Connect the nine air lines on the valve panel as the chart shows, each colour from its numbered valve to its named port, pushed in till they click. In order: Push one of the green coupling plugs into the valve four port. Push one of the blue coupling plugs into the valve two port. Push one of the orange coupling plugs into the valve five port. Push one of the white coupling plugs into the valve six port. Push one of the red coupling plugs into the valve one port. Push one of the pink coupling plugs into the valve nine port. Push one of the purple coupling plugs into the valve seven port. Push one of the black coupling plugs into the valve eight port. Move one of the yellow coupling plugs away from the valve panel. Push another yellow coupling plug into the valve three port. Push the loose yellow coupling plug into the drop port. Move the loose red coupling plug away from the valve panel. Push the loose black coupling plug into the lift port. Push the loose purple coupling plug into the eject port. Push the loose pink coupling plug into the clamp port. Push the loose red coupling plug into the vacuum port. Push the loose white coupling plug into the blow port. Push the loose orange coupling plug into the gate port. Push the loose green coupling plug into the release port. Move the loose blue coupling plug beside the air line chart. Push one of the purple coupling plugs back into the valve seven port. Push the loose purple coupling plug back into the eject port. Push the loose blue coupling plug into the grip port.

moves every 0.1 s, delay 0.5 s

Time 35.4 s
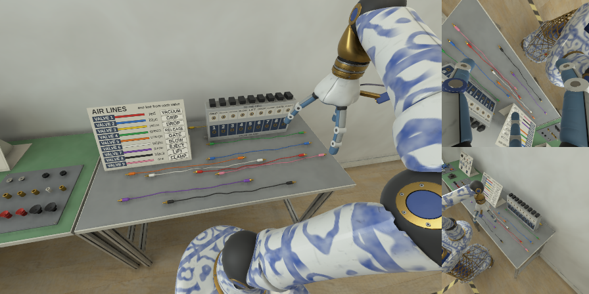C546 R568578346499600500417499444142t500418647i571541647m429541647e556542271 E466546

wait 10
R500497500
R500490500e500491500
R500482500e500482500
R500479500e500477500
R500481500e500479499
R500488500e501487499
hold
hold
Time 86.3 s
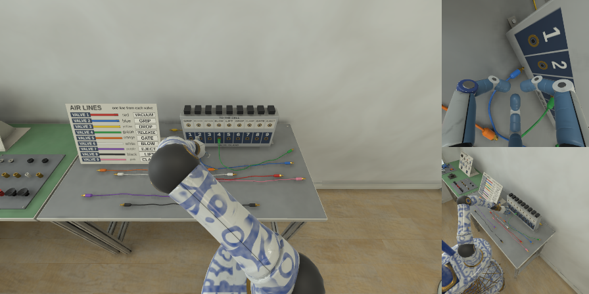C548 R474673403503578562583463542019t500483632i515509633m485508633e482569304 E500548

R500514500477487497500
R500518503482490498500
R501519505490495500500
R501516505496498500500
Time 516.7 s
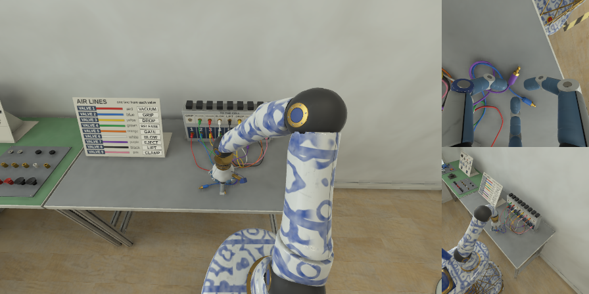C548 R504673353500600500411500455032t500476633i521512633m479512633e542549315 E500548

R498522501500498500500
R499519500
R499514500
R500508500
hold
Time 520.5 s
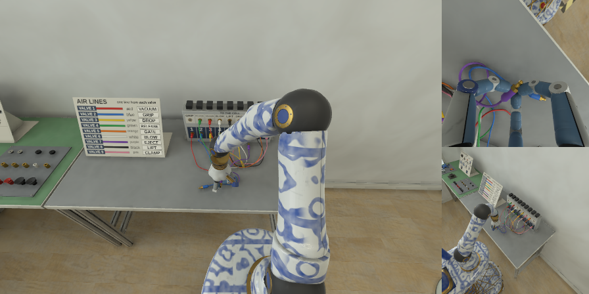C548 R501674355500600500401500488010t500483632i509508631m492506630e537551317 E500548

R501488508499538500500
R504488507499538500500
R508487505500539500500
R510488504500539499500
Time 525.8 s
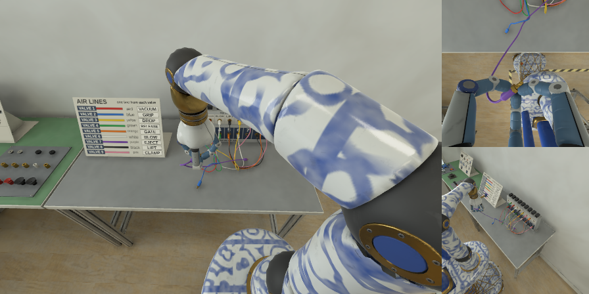C548 R486597329500600500586501449010t500483633i508508631m492506630e537531265 E500548

hold
hold
R500500500500499501500
hold
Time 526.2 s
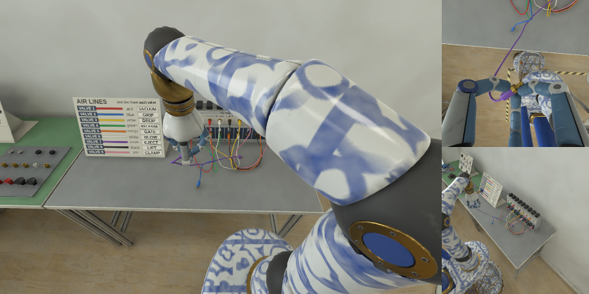C548 R481590327500600500589500455009t500483633i508508631m492506630e535531266 E500548

Ri496493497m504496496
R500499500
hold
hold
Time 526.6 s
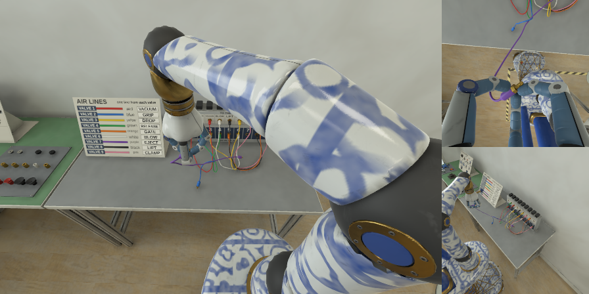C548 R481590327500600500590500455009t500483633i508508631m492506630e535531266 E500548

hold
Ri498495498
hold
hold
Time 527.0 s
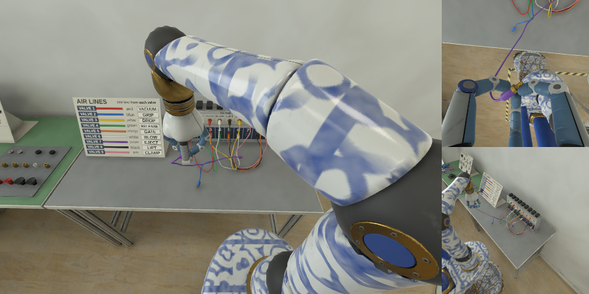C548 R481590327499600500590501456009t500483633i508507631m493506630e536531266 E500548

hold
hold
hold
hold
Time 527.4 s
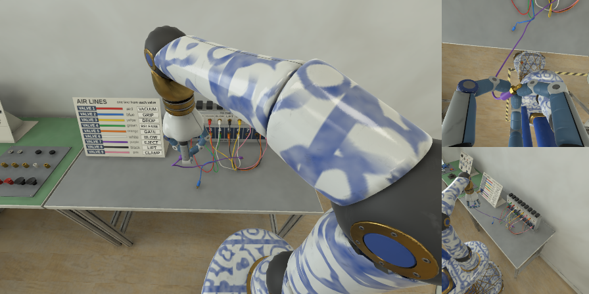C548 R481590327499600500590501456008t500483633i507507630m493506630e536531266 E500548

hold
Rm503494496
hold
hold
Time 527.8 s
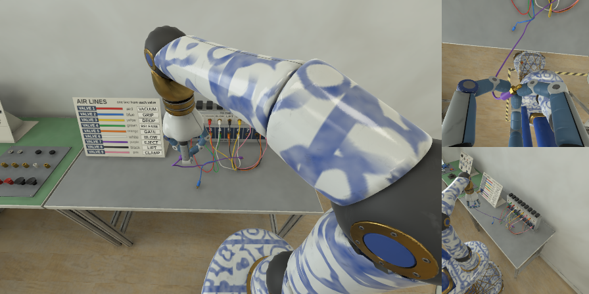C548 R481590327499600500590501456008t500483633i507507630m493506630e536531266 E500548

hold
hold
hold
hold
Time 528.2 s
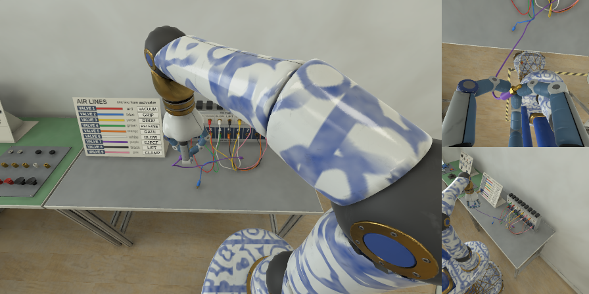C548 R481590327499600500590501456008t500483633i507507630m493506630e536531266 E500548

hold
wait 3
Ri498496499m503493496
hold
hold
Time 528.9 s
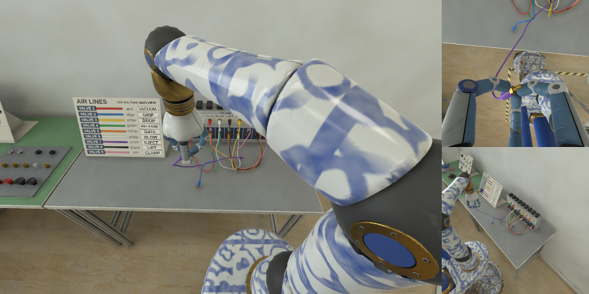C548 R481590327499600500590501456008t500483633i507507630m493506630e536531266 E500548

hold
hold
hold
hold
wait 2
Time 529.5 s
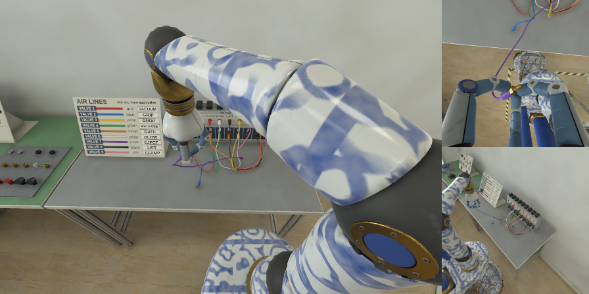C548 R481590327499600500590501456008t500483633i507507631m493506630e536531266 E500548

hold
hold
hold
Ri499496499m504493495
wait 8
Ri500497500m504492495
hold
hold
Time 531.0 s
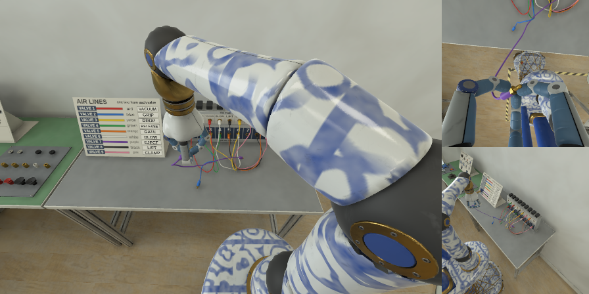C548 R481590327499600500590501456008t500483633i507507631m493506630e536531266 E500548

hold
hold
hold
hold
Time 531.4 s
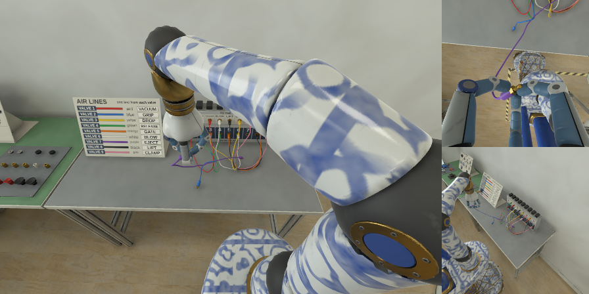C548 R481590327499600500590501456008t500483633i507507631m492506630e536531266 E500548

hold
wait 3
R492497495500497500500
R484493491500493500500
R479491488500491500500
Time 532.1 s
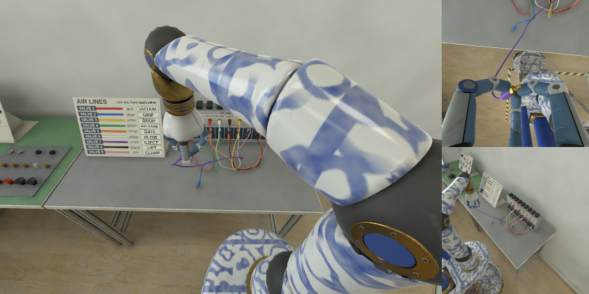C548 R481590327499600500590501456008t500483633i507507631m492506630e536531266 E500548

R479491488500491500500
R479492488499491500500
R479492487499491500500
R479492488500491501500
R479491487500490501500
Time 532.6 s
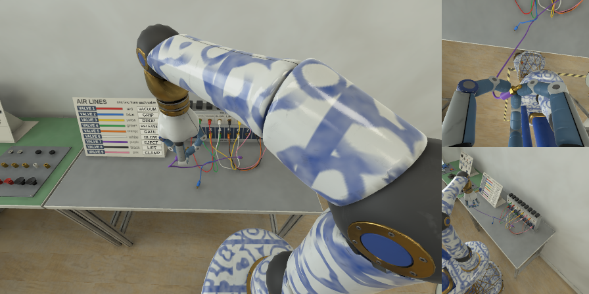C548 R478589325499600500592501460008t500483633i507507631m492506630e535531267 E500548

R479491488500491500500t500508496i498500499m503491495
R479491488500491500500t500507496i495497495m503493496
R481493489500492500500
R485494491500493501500t500506498i494497496m505498498
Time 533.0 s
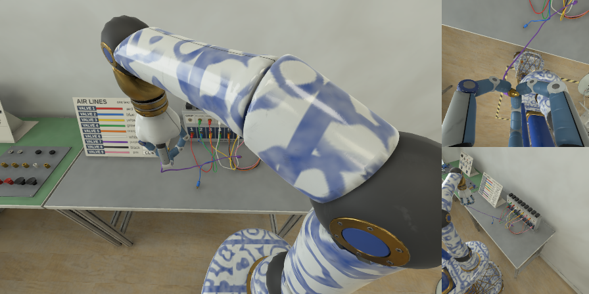C548 R469585320500600500596500473008t500484632i508505632m493506630e531531268 E500548

R491497495
Rt500498504i502502504m499504505
Rt500502503i499499503m501501504
R501499500500500500500t500503502i498499502m502500503
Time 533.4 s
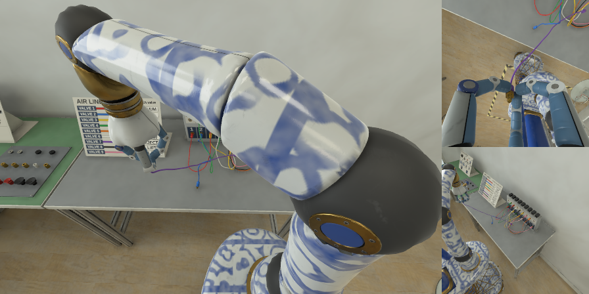C548 R460582315500600500599500486003t500487631i507504630m493503629e527532271 E500548

Rt500505500i496498500m504498500
Rt500501499i498499499m502499499
Rt500503498i495497497m505498497
hold
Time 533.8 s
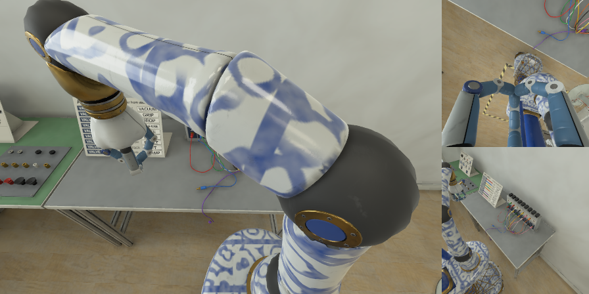C548 R456580313499600500600501492000t500490631i506504631m493503630e525532272 E500548

Rt500504498
hold
hold
hold
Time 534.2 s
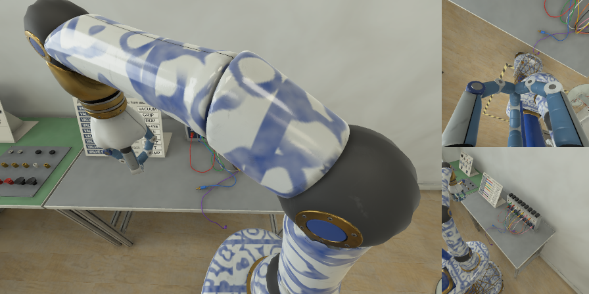C548 R456580313499600500600501492000t500492634i506504634m493503634e525532272 E500548

hold
hold
hold
hold
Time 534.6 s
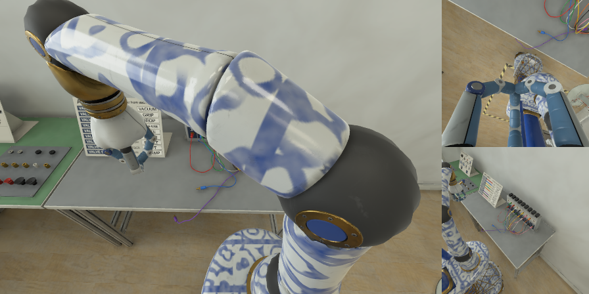C548 R456580313499600500600501492000t500492633i506504634m493503634e525532272 E500548

hold
hold
hold
hold
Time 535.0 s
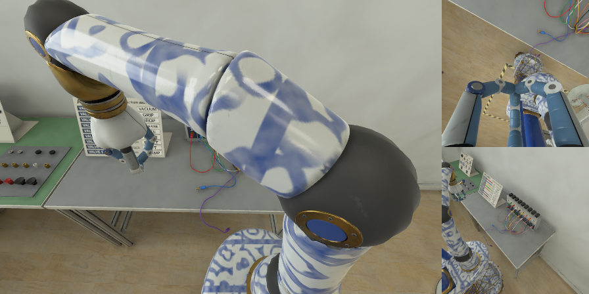C548 R456580313499600500600501492000t500492633i506504634m493503634e525532272 E500548

hold
hold
hold
hold
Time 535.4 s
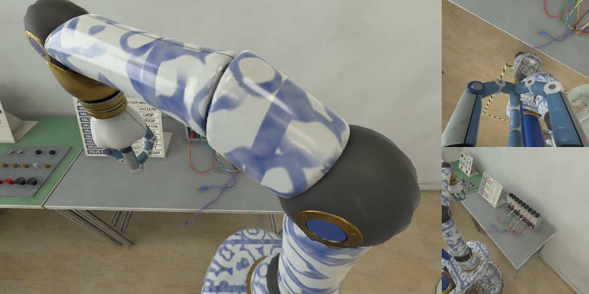C548 R456580313499600500600501492000t500492633i506504634m493503634e525532272 E500548

hold
hold
hold
hold
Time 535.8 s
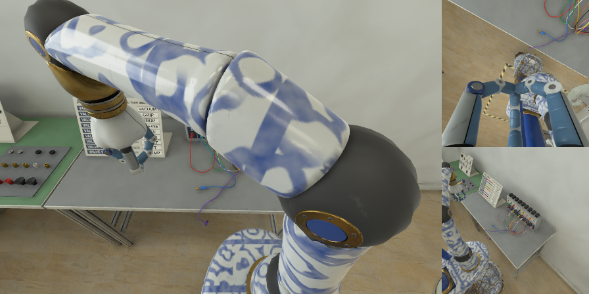C548 R456580313499600500600501492000t500492633i506504634m493503634e525532272 E500548

hold
hold
hold
hold
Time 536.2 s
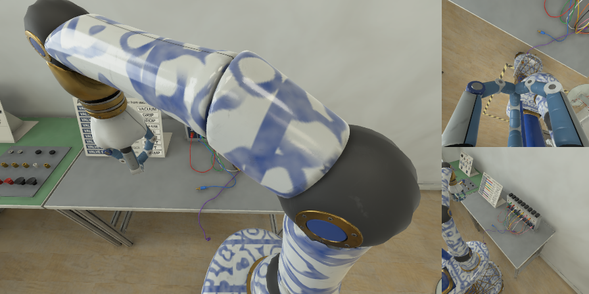C548 R456580313499600500600501492000t500492633i506504634m493503634e525532272 E500548

hold
hold
hold
hold
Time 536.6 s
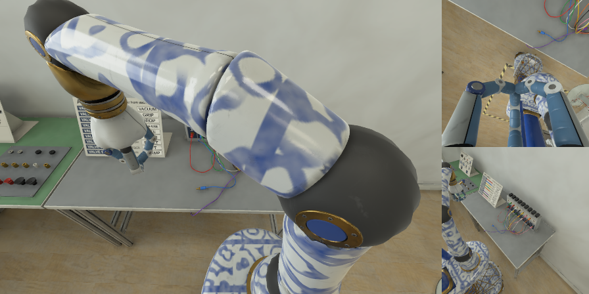C548 R456580313499600500600501492000t500492633i506504634m493503634e525532272 E500548

hold
hold
hold
hold
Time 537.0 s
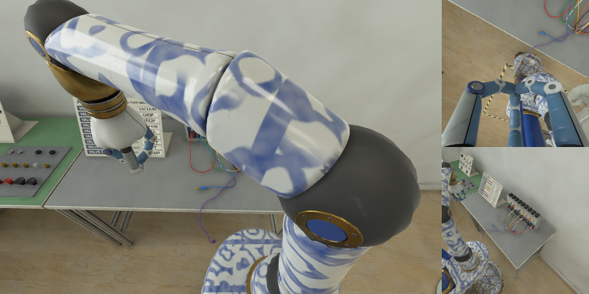C548 R456580313499600500600501492000t500492633i506504634m493503634e525532272 E500548

hold
hold
hold
hold
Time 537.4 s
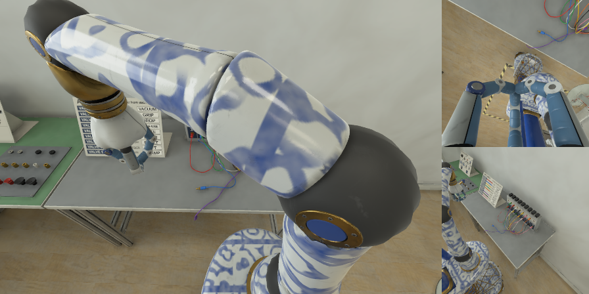C548 R456580313499600500600501492000t500492633i506504634m493503634e525532272 E500548

hold
hold
hold
hold
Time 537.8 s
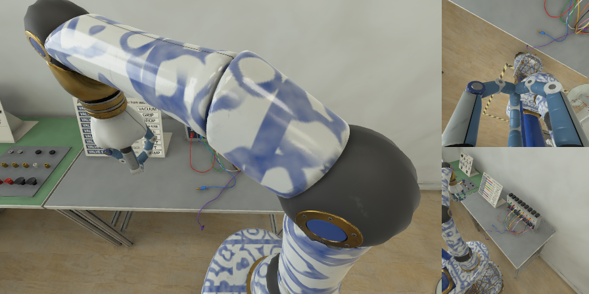C548 R456580313499600500600501492000t500492633i506504634m493503634e525532272 E500548

hold
hold
hold
hold
